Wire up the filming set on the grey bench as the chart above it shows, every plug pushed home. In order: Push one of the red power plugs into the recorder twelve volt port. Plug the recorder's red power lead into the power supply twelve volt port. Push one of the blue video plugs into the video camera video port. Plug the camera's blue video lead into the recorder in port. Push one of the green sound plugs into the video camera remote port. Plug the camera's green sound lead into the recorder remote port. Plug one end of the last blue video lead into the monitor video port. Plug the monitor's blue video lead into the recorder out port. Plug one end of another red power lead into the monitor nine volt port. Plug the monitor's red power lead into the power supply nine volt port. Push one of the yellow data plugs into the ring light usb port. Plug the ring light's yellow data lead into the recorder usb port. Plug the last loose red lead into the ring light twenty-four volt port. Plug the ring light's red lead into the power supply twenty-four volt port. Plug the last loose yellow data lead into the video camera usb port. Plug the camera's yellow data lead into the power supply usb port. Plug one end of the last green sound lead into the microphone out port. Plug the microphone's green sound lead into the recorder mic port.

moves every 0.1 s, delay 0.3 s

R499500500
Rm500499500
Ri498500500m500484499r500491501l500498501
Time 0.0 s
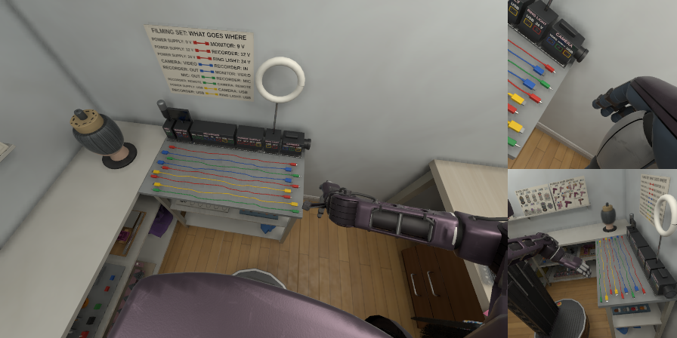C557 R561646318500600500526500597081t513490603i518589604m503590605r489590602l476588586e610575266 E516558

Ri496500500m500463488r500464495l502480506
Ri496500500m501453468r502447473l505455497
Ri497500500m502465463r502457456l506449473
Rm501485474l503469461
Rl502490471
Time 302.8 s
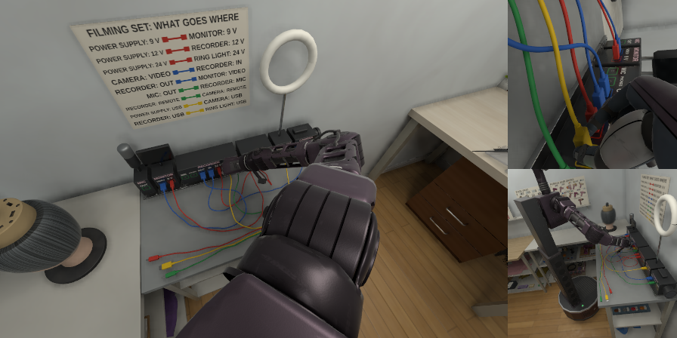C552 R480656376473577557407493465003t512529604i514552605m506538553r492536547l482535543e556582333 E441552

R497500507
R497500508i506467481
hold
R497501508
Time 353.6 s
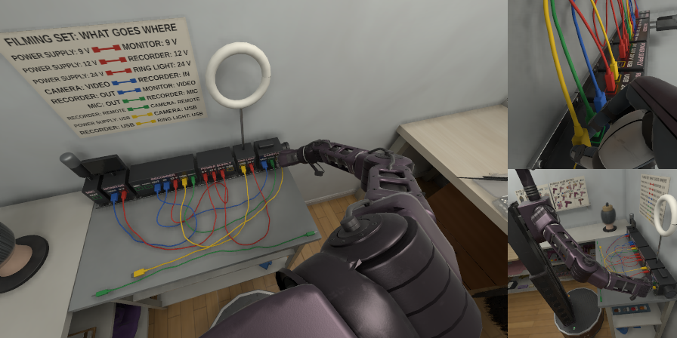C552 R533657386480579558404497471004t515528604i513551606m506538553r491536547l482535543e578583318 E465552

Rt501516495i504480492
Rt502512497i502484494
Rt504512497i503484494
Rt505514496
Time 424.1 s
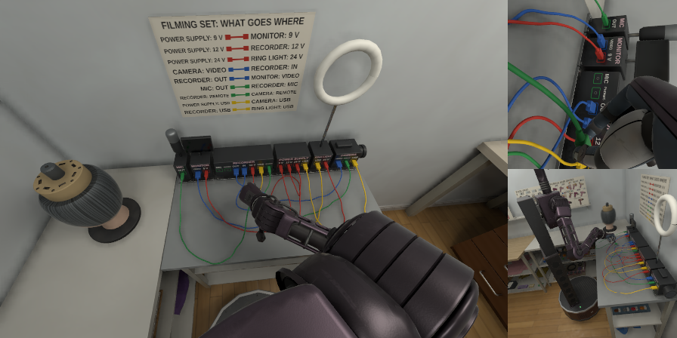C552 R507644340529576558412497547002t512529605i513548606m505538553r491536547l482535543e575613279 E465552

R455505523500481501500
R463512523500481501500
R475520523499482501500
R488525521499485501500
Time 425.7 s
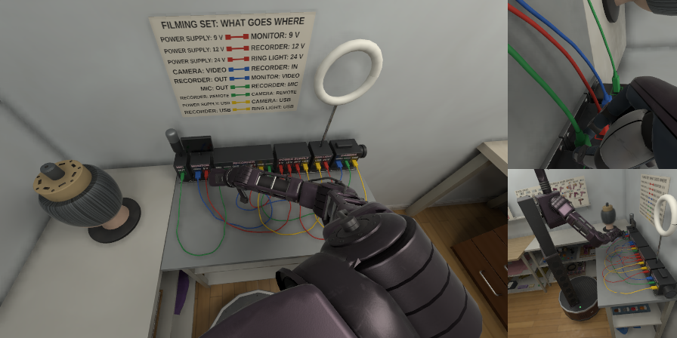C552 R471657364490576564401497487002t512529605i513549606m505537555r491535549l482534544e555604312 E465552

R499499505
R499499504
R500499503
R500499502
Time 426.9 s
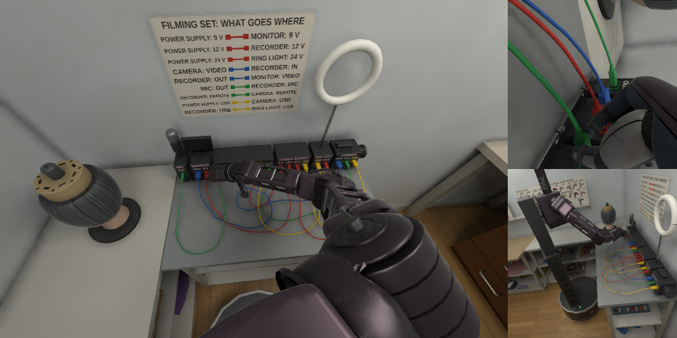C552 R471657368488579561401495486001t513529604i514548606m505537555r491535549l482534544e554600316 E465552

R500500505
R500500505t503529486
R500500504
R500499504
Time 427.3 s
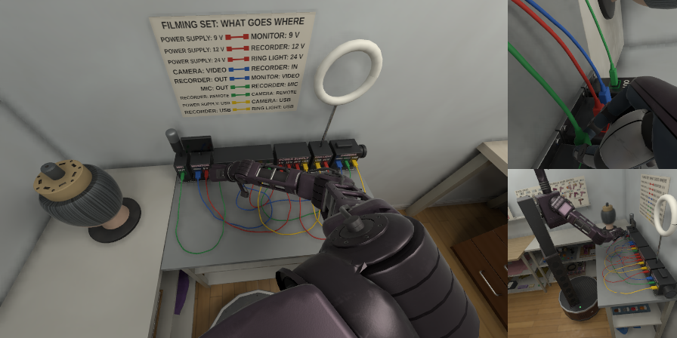C552 R471657369488579560401495486000t513530604i513548606m505537554r491536548l482535543e553600317 E465552

R500499505
R500500506
R500500506
R500500507
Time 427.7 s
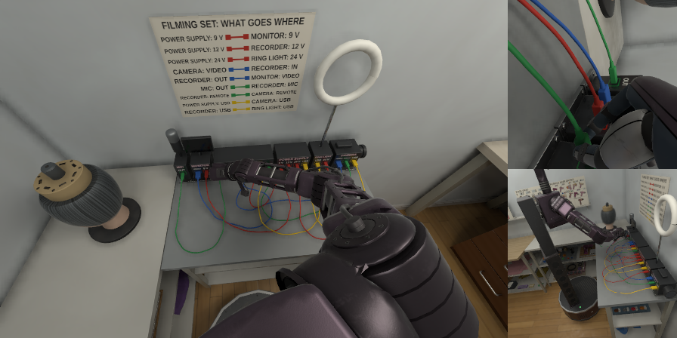C552 R471657370487579560401495486000t513530604i514548606m505537553r491536547l482535543e553599318 E465552

R500500508
R500500508
R500500509
R500500510
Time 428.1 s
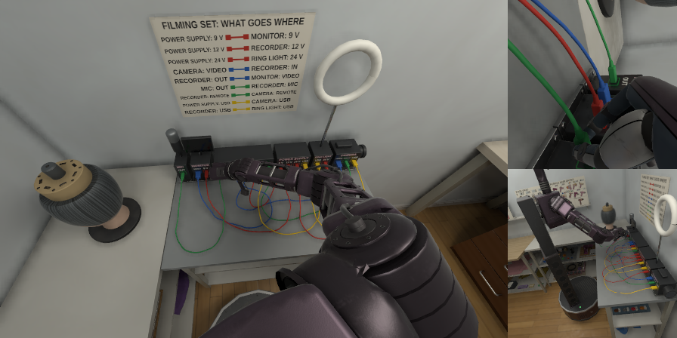C552 R471657370487579560401495486000t513530604i514548606m505537553r491536547l482535543e553599319 E465552

R500500510
hold
hold
R500500507t501532483i507468481m500501499
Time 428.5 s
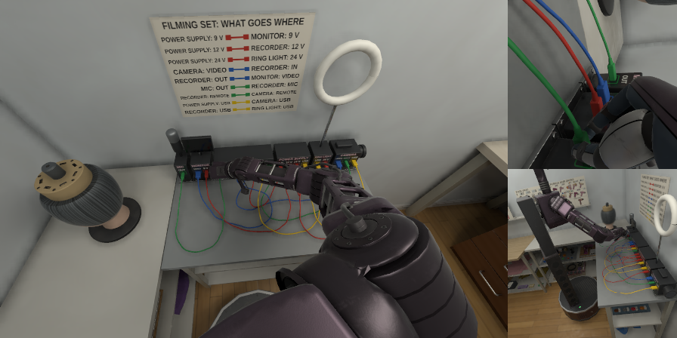C552 R471657372487579560401495486000t514530604i514548606m505537553r491536547l482535543e552598320 E465552

R500500508t501534481i507466478
R500500509t501534480i507465478
hold
R500501509t503534480i507465477
hold
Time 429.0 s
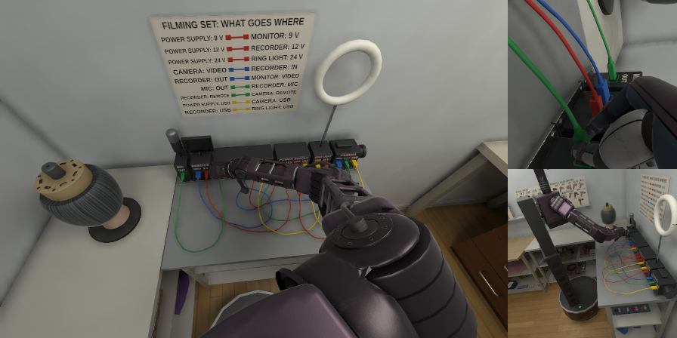C552 R471657372487579560401495486000t515530604i514548606m505538553r491536547l482535543e552598320 E465552

hold
hold
R499500502
R498500498t501526488i505471485
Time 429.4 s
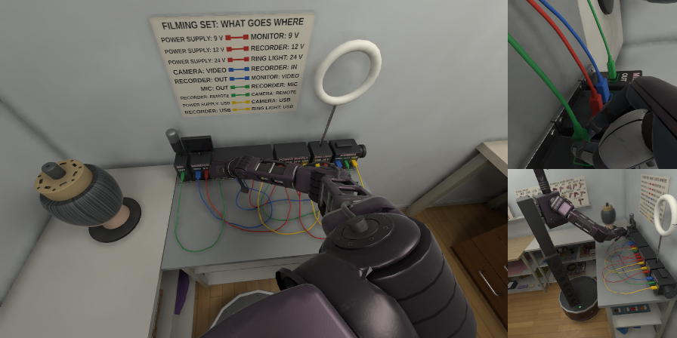C552 R471657373487579560401495486000t516531604i514548606m505538552r491536547l482535543e551597321 E465552

R498500498t500509497i501489497
Rt501499500i500501500
Rt501497500i500503500
Rt501496499i500505499
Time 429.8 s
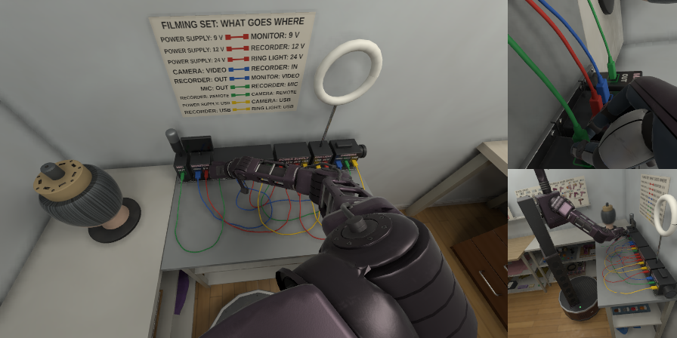C552 R471657372488579560401495486000t516531604i514548606m505538552r491536547l482535543e552598319 E465552

R499500499t498495500i499506499m500499504r500500501l501498502
Rt497495500i499504499m500498506r500498506l500499502
Rt497498501m500497505r500498505l500499505
R500498498t498500500m500500505r500499502l500499504
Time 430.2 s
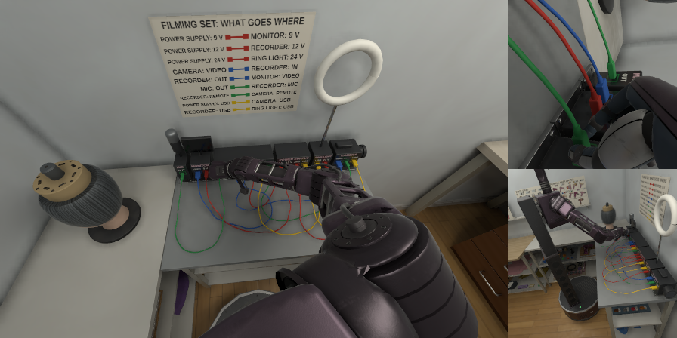C552 R471657371488579561401495486006t516526604i514552606m505538552r491536547l482535543e552598318 E465552

R500494496i500499500m500501504r500500502l500500503
R500489493
R501482486l501500501
R504477479t500493500i500507500m500500501r500500502
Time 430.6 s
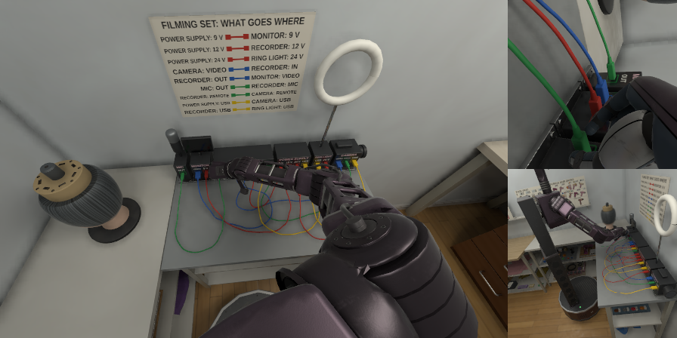C552 R470657371488579561401495486010t513523605i513556605m506536559r491534552l482533548e552599318 E465552

R512477472t500487500i500513500
R522481468l500500501
R530486465
R535490464
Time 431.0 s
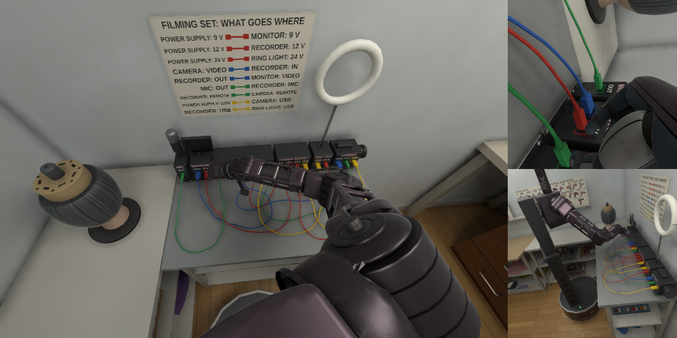C552 R471650366488579561401495486011t513523604i513556605m506537562r492534554l482533549e557599316 E465552

R537492465
R536492465
R535492465
R535492466
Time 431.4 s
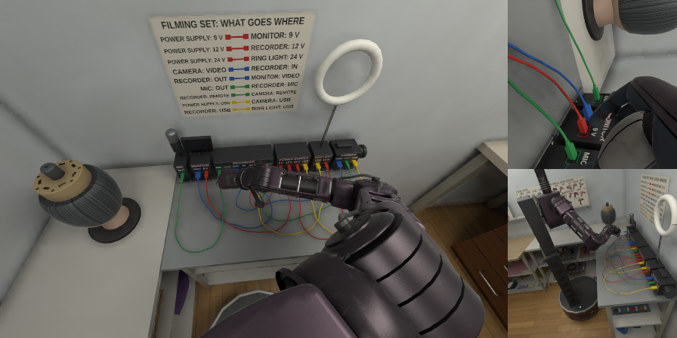C552 R485643350488578561401495486028t513511604i513568605m506537562r492534555l482533550e573597310 E465552

R530494471
R523496478
R512498488
hold
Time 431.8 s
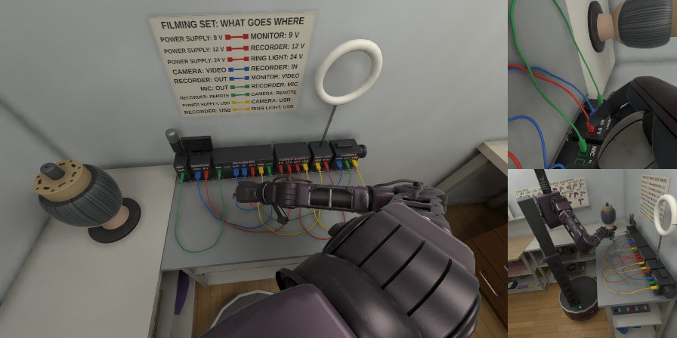C552 R500639337488578561401495486029t513511604i513568605m506537562r492534555l482533550e589589301 E465552

hold
hold
hold
hold
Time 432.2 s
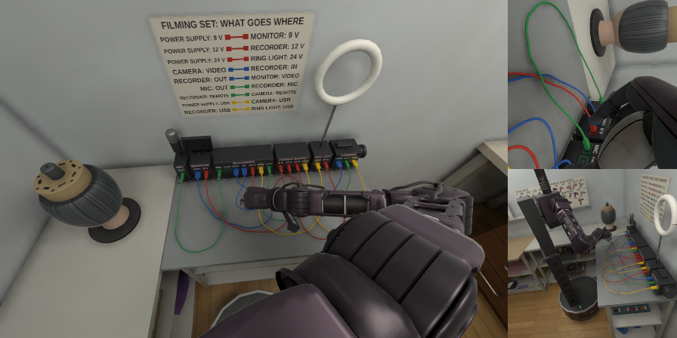C552 R505638333487578561401495486029t513511604i513568605m506537562r492534555l482533550e595584298 E465552

hold
R500500499
hold
hold
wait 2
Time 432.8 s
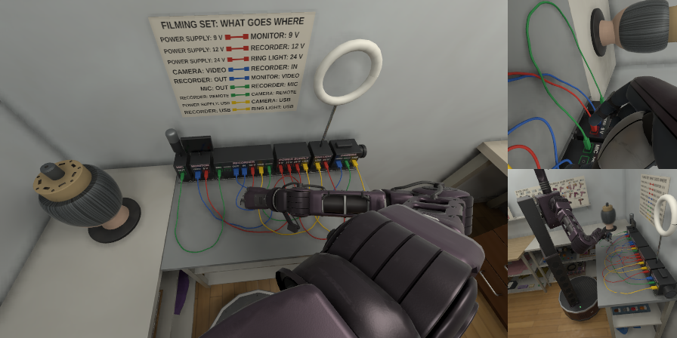C552 R505639333488578561401495486029t513511604i513568605m506537562r492534555l482533550e595584298 E465552

hold
hold
hold
hold
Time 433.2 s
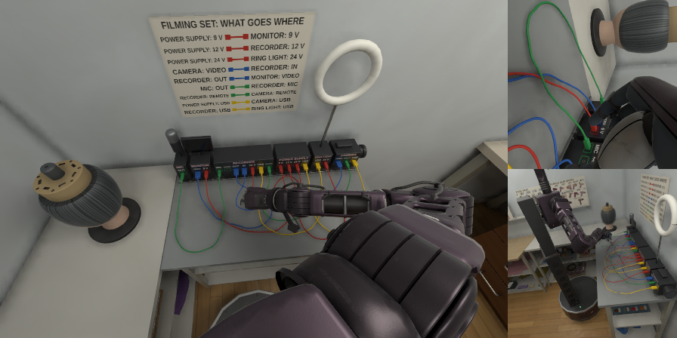C552 R505639333488578561401495486029t513511604i513568605m506537562r492534555l482533550e595584298 E465552

hold
hold
hold
hold
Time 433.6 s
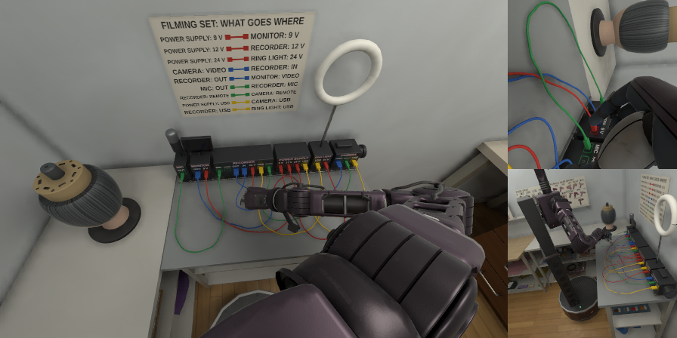C552 R505639333488578561401495486029t513511604i513568605m506537562r492534555l482533550e595584298 E465552

done
